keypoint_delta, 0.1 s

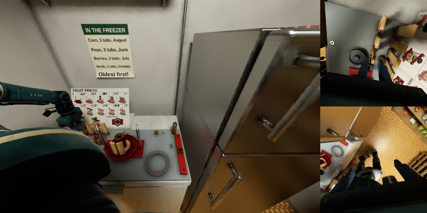R 288 70 22, -1 100 0, 77 1 -64, 110. L -466 446 433, 0 100 0, -2 0 100, 25. Base. Head 34 34. Camera 586, 0 55 83, 100 0 0

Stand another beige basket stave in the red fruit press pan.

R500500500 L500513500500500505500500496 B500500500 E499500
